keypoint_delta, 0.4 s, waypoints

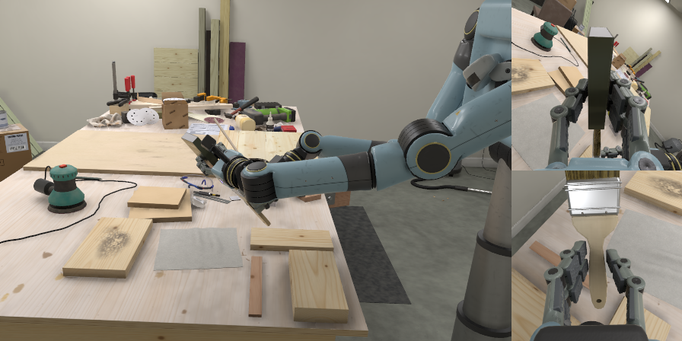R 7 484 1115, -67 58 -47, -56 3 83, 25. L -108 334 1042, -56 4 83, 63 -63 45, 18. Camera 660, 1 33 94, 100 -3 0

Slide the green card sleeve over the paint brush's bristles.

R500500500491501514509500488 L533547529494501495505491503
